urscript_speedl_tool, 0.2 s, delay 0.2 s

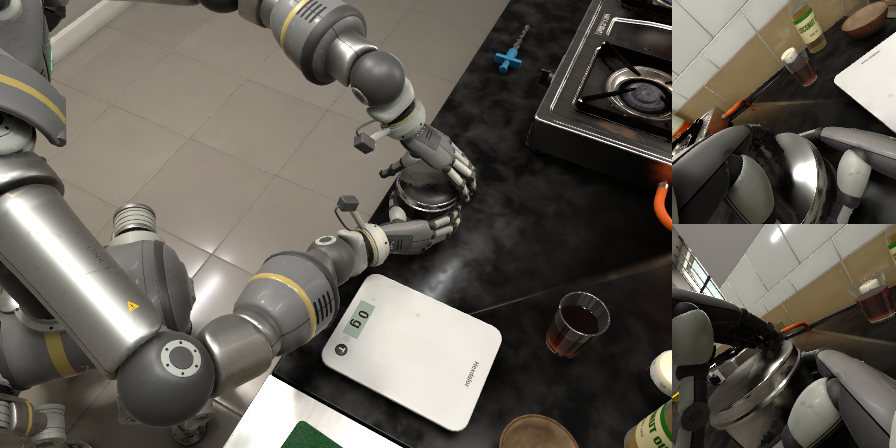R 137 725 570, 34 24 91, 94 -4 -34, 81, tips 12 -9 103, 18 92 101, 4 92 105, -10 91 102, -23 86 87. L 133 689 570, -4 100 1, -95 -4 31, 81, tips 13 26 93, 18 -105 94, 3 -106 95, -11 -106 92, -25 -102 73. Camera 1623, -1 81 59, 100 1 0

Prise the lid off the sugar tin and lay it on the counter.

speedl(in_tool([0.000, 0.000, 0.000, 0.00, 0.00, 0.00]), a=5) # right
rq_move(22) # right
set_thumb([0.000, 0.000, 0.000]) # right
set_index([0.000, 0.000, 0.000]) # right
set_middle([0.000, 0.000, 0.000]) # right
set_ring([0.000, 0.000, 0.000]) # right
set_little([0.000, 0.000, 0.000]) # right
speedl(in_tool([0.000, 0.000, 0.000, 0.00, 0.00, 0.00]), a=5) # left
rq_move(0) # left
set_thumb([0.000, 0.000, 0.000]) # left
set_index([0.000, 0.000, 0.000]) # left
set_middle([0.000, 0.006, 0.007]) # left
set_ring([0.000, 0.010, 0.007]) # left
set_little([0.002, 0.008, 0.007]) # left
